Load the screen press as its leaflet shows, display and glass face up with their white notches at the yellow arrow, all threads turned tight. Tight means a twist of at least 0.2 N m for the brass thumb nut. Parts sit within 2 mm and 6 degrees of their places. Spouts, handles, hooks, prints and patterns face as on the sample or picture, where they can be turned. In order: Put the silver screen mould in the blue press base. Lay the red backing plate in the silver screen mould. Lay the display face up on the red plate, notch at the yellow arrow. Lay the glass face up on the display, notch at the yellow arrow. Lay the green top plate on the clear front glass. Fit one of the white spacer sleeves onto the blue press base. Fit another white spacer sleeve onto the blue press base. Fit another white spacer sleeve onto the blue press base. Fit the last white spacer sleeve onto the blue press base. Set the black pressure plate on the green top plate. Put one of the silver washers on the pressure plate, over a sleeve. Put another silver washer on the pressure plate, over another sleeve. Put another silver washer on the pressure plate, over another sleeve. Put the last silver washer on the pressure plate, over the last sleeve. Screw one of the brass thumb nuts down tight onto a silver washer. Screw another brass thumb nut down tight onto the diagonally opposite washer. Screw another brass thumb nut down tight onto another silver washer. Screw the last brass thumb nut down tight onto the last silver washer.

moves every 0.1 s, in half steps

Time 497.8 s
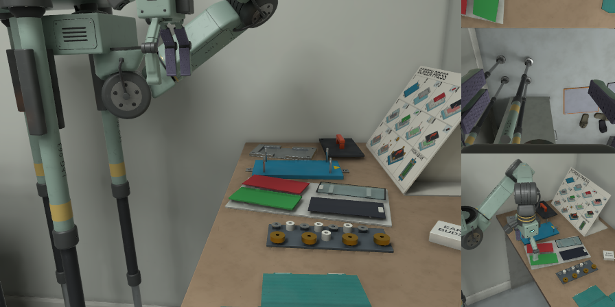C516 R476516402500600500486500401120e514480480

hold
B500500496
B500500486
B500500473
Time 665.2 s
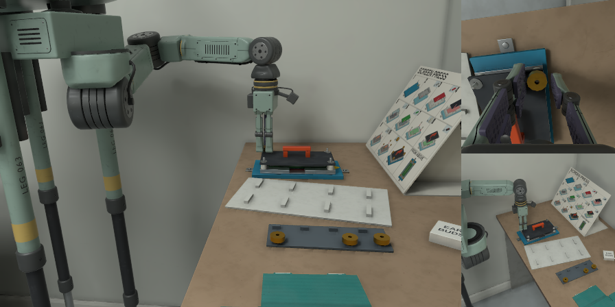C516 R522571495499600500517500599033e439507529

R497500499500404500500
R500500500500418500500
R500500500500440500500
R500500500500468500500
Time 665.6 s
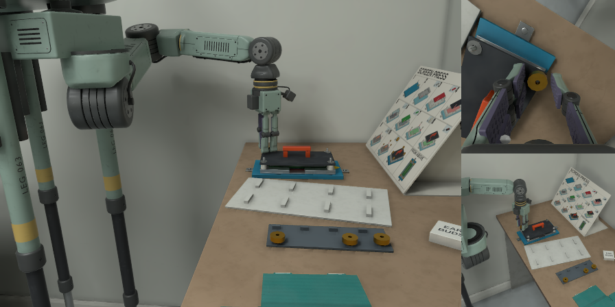C516 R522571495499600500463500593033e439502528

hold
R500500500500498500500
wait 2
R500500500500502500479
R500500500500506500500
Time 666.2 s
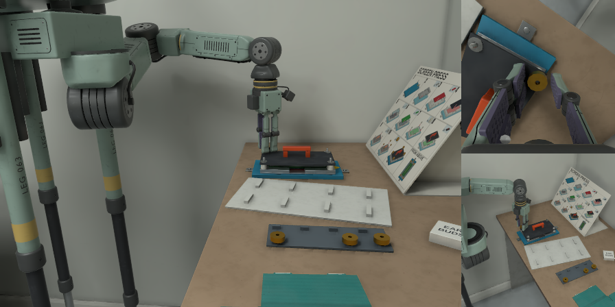C516 R522571495499600500462500592033e439501527

R500500500500518500500
R500500500500532500500
R501500502500550500500
R501500502500564500500
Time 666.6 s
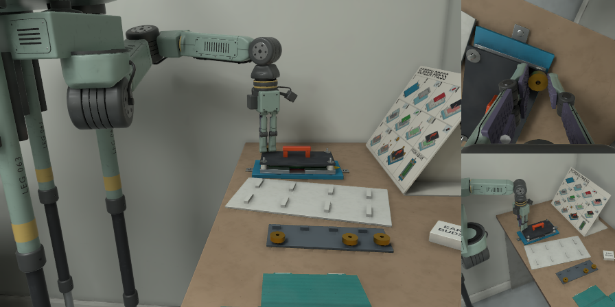C516 R522571495499600500484500599024e439504528

R501500502500570500500
R501500502499568498500
R501500502499552498500
R501500502500534500500
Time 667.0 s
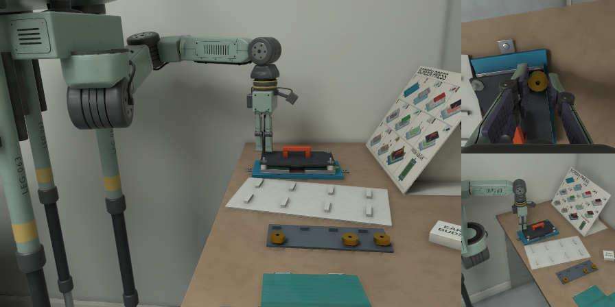C516 R522571495500600500531500595023e439508529

R500500500500490500500
hold
hold
hold
hold
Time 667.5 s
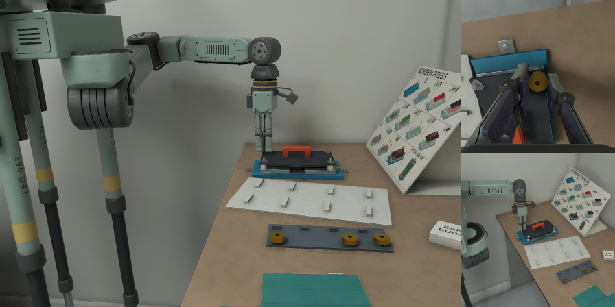C516 R522571495500600500527500596023e439507529

R503500501500518500500
R503500501500536500500
R503500501499542498500
R503500501499542498500
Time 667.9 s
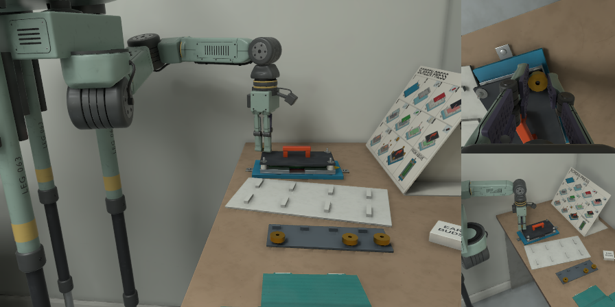C516 R522571495500600500546501589023e439509530

R503500501502538499500
R502500499502530499500
R502500499500518500500
hold
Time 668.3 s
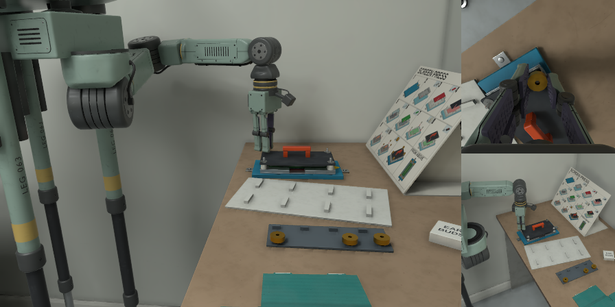C516 R522571495500600500563500578023e439510530

hold
R502500499500524500500
R502500499499544498500
R500500500499544498500
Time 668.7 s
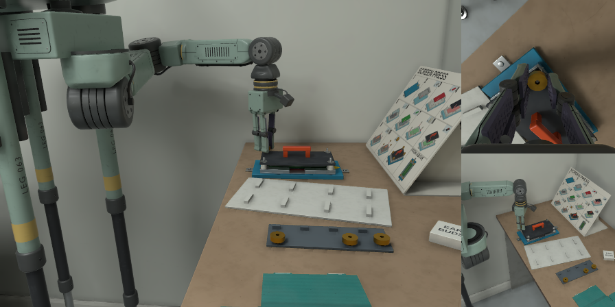C516 R522571495500600500575500566024e439511530

R500500500500534500500
R500500500500522500500
hold
R500500500500502500500
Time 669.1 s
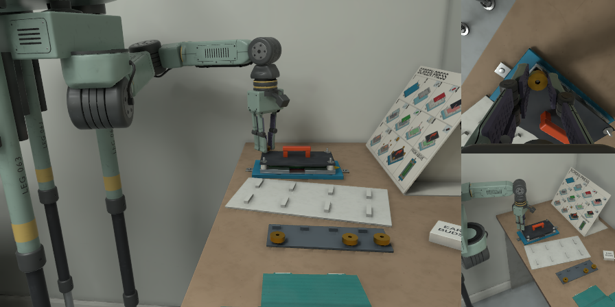C516 R522571494500600500585500553023e439513530

hold
R501500502500504500500
R501500502500522500500
R500500500500542500500
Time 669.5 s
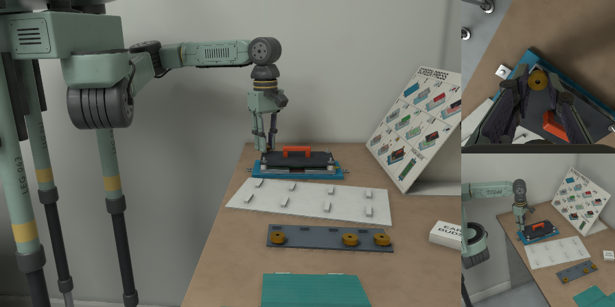C516 R522571494500600499590500544023e439513531

R501500502502544499500
R501500502502536499500
R501500502502522499500
hold
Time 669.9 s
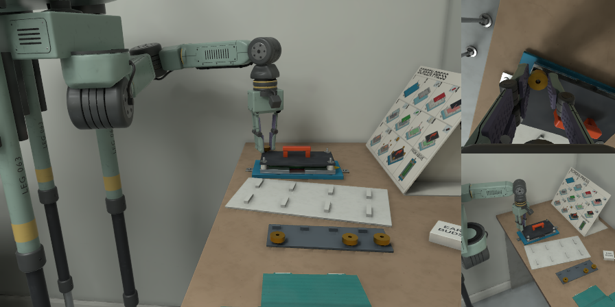C516 R522571494500600500597500525023e440515531

hold
R500500500500500500500
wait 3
R500500500500500500510
hold
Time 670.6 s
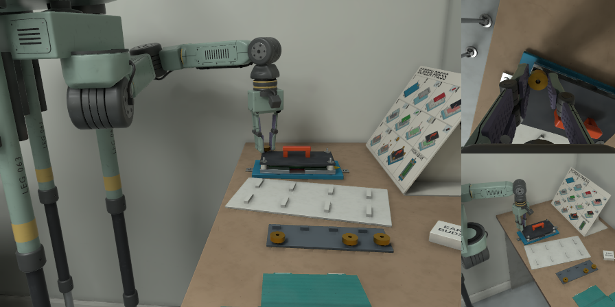C516 R522571494500600500597500525025e440515531

hold
hold
hold
R500490500
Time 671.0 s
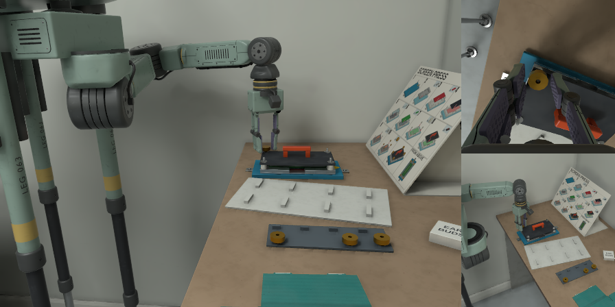C516 R522571494500600500597500525033e440515531

R501478497
R501470480500488500500
R500466457500472500500
R499472431501454502500
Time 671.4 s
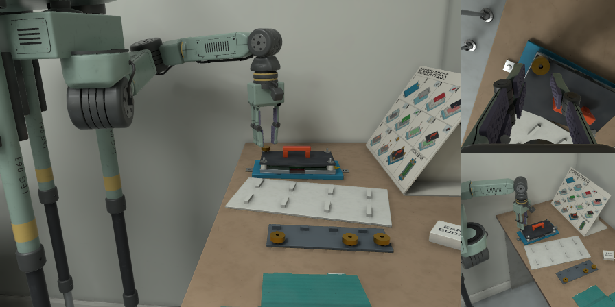C516 R522565490500600500594500535033e441511530

R496480409500440500500
R496488391500432500500
R494496385498426501500e561462475
R494502385498426501500e572484478
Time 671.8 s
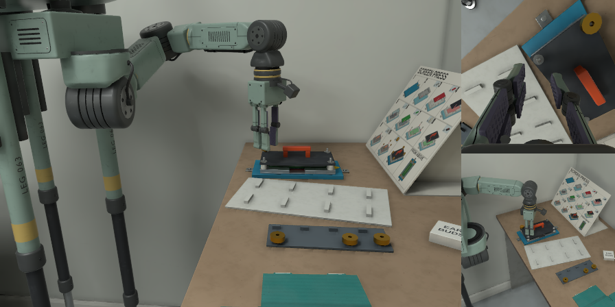C516 R521562467500600500566500575033e452501525

R496506384500428500500e588508476
R496508384500428500500e589500468
R495512387497428499500e589504461
R496512384497428499500e591498452
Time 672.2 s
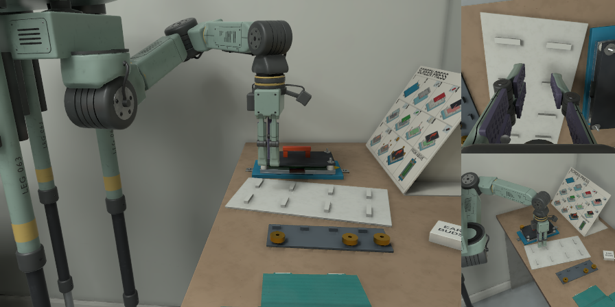C516 R520564442500600501517500599033e472501518

R497514389499432498500e596506442
R495516387500432500500e595502430
R495518387498434501500e592512425
R497518389497438499500e584512421
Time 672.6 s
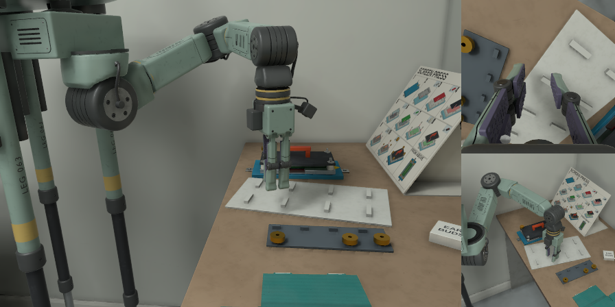C516 R519567417500600501467499594033e493501503

R496520391499444498500e572498414
R496520401499454498500
R497518417497466499500
R498514441497480499500
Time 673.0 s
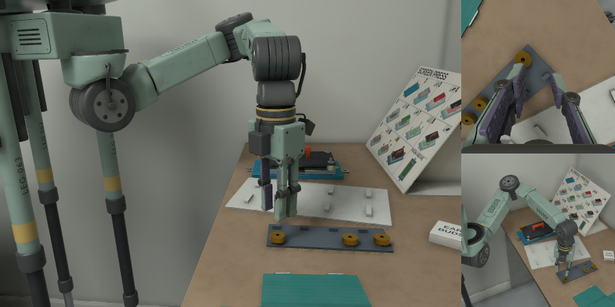C516 R519571395500600500437500577033e507500484

R500512464500492500500
R500508483
hold
R500500500
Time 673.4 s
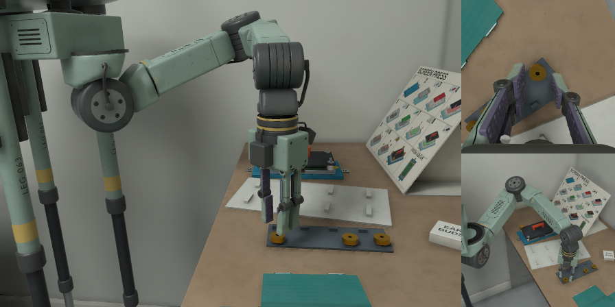C516 R518573390500600501434499575033e509500479

hold
hold
R500506500498500501500
R500514500
R500522500
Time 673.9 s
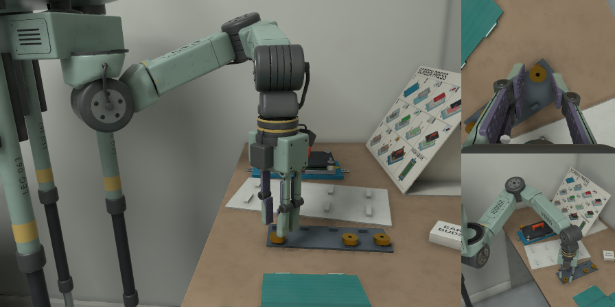C516 R519575390500600500434500575033e510501480

R500526500
R500522500
R500514500
R500508500
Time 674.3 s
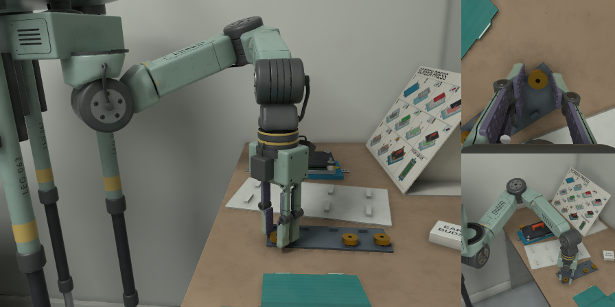C516 R519579390499600500434500575033e511503479

R500504500500500500485
hold
hold
hold
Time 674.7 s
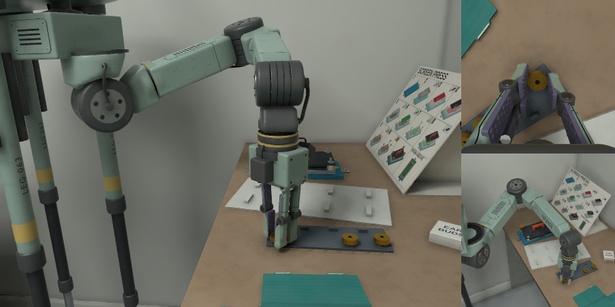C516 R519580390499600500434500575024e511503479

hold
hold
R500500500500500500491
R502494503500496500500
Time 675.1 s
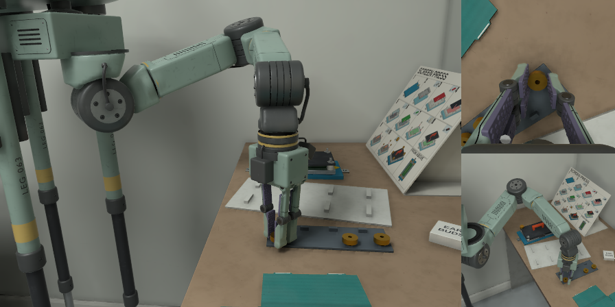C516 R519580390499600500434500575023e511503479

R504484509500494500500
R512476525500484500500
R522474543500474500500
R536474563500460500500e469502557
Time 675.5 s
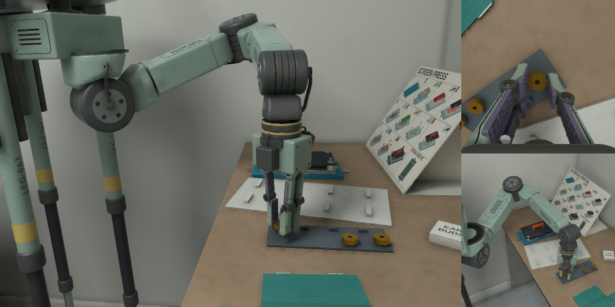C516 R521575396500600500426500567023e507500484

R543474580500450500500e467526569
R548478591500444500500e459516567
R551480596501440502500e450494561
R553480595503440501500e450486551
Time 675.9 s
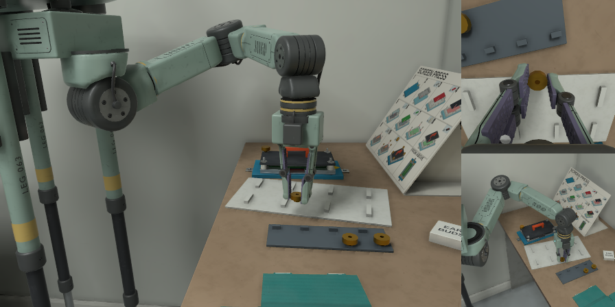C516 R532570415499600499405500531023e498503499

R550484594502442499500
R551488596502442499500
R551488596500442500500
R551490596501442502500
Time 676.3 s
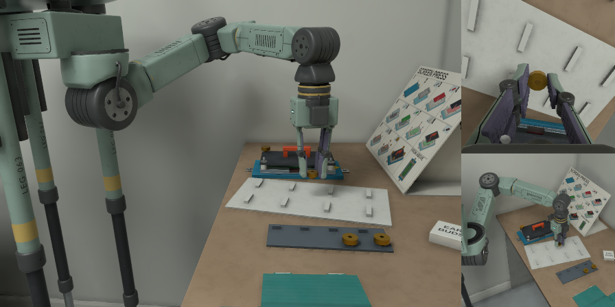C516 R543567436500600499401500487023e488501508

R551492596503442501500
R552494593502446499500
R549496590502452499500
R543500580502462499500e491510511
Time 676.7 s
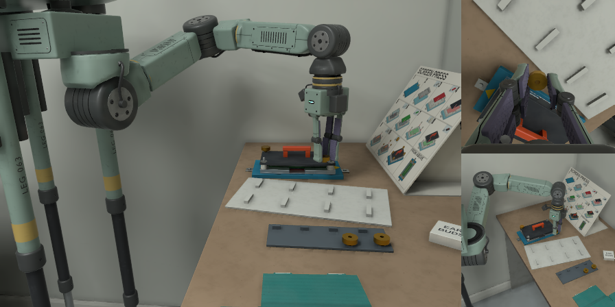C516 R552566454499600499412499452023e482499511

R536502567502474499500e494512509
R526506545500480500500
R514508527500482500500
R506508513502488499500
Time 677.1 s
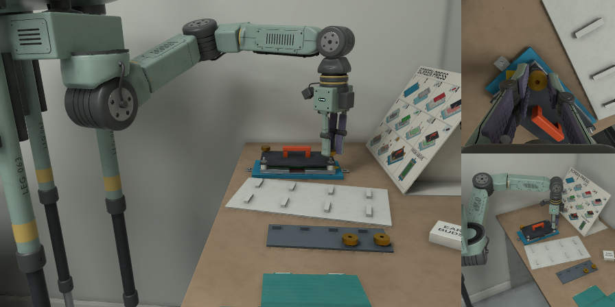C516 R560567467499600499425499433023e481501512

hold
hold
R501500497500500500500
hold
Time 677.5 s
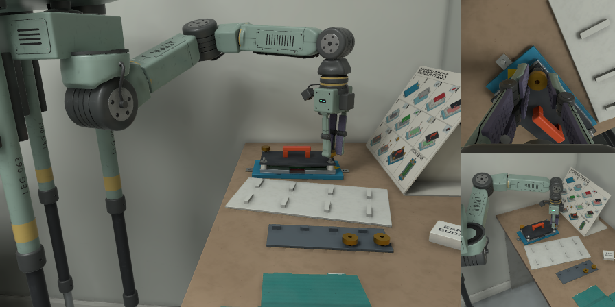C516 R560567468500600500427500432023e482501512

R500502500
R500506500
R500510500
R500510500
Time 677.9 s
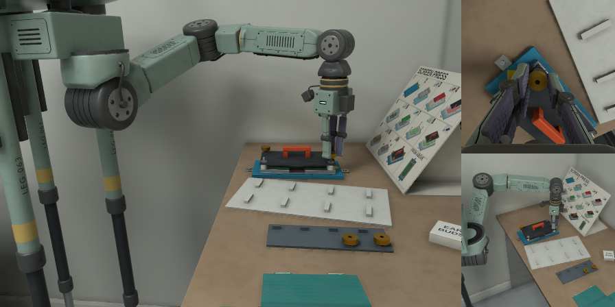C516 R560569468500600500427500432023e482502512

R500510500
R499510498
hold
R500508500
R500500500
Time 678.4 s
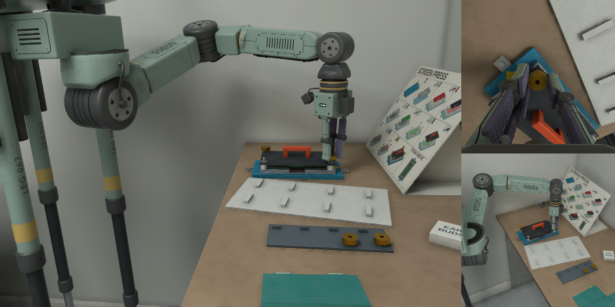C516 R560570468500600500427500432023e482502513

hold
hold
hold
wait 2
R500502500500526500500
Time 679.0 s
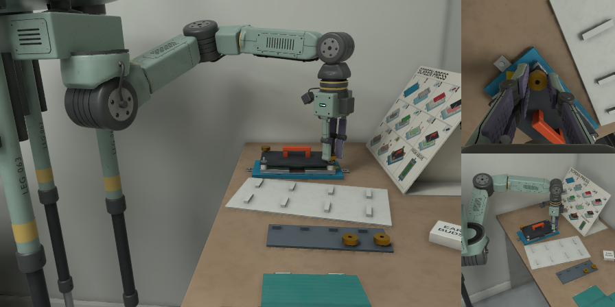C516 R560570468500600500427500432023e482502513

R500502500500554500500
R500502500500580500500
R500502500500600500500
R500502500500608500500
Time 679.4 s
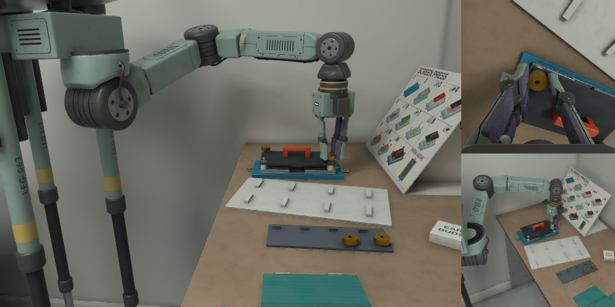C516 R560570468500600500402500483023e482505514

R500502500498604501500
R500502500498578501500
R500502500499554498500
R500502500499538498500
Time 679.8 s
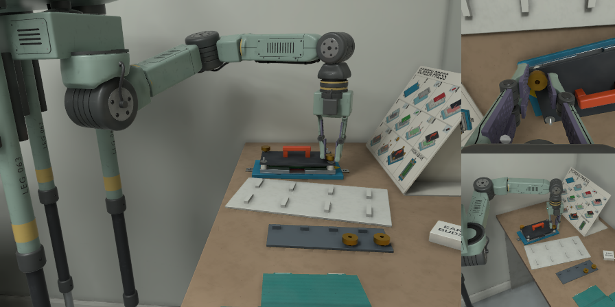C516 R560570468500600500409500542023e482509514

R500502500500536500500
R500502500500536500500
R500502500500542500500
R500502500500568500500e501518504
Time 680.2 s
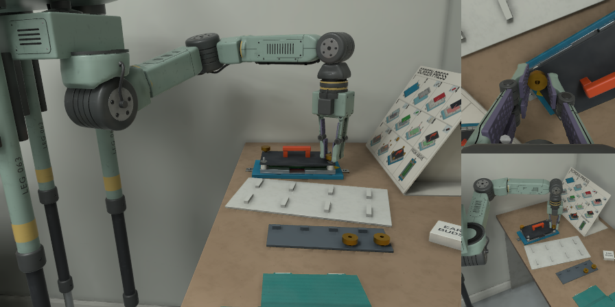C516 R560570468500600500425500567023e483510515

R500502500500594500500
R500502500500608500500
R502502499500610500500
R502502499498610501500
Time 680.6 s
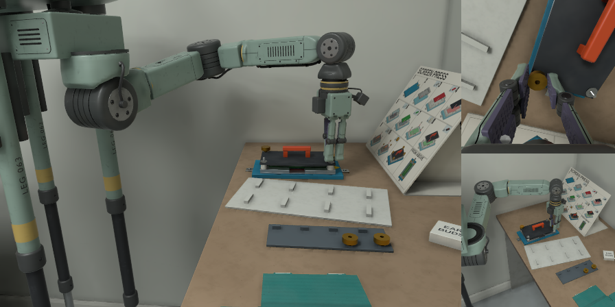C516 R560570468500600500493500600023e483514515

R502502499497608499500
R502502499499610498500
R501502497499612498500
R501502497500610500500
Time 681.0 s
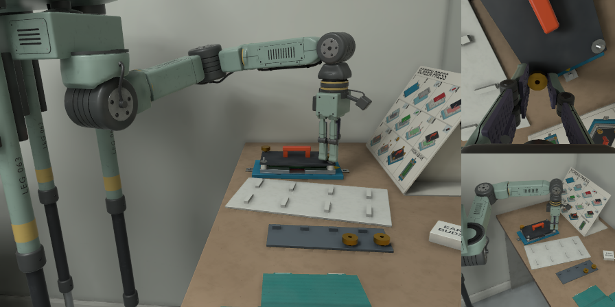C516 R560570468500600500560500580023e484517516

R501502497500612500500
R499502498497610499500
R499502498497610499500
R499502498500612500500
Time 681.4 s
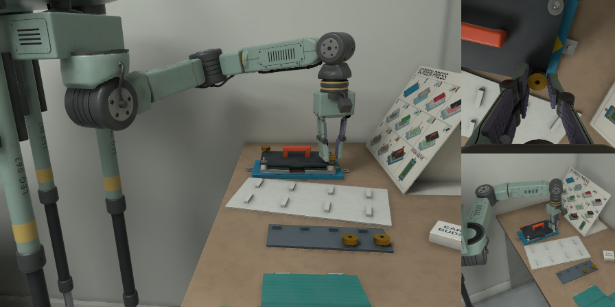C516 R560570468500600499600500498023e484520516

R499502498500610500500e504518499
R499502498500610500500
R499502498500610500500
R499502498500610500500
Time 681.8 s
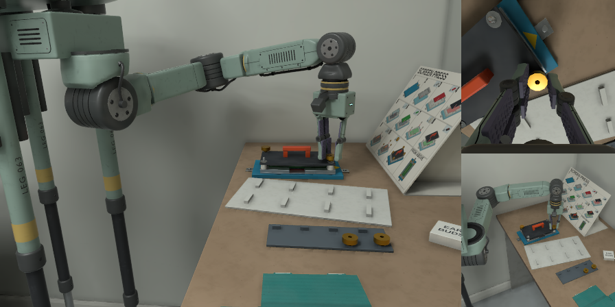C516 R560570467500600500566500425023e485523516

R499502498499610498500
R499502498497610499500
R500502500498608501500
R500502500500590500500
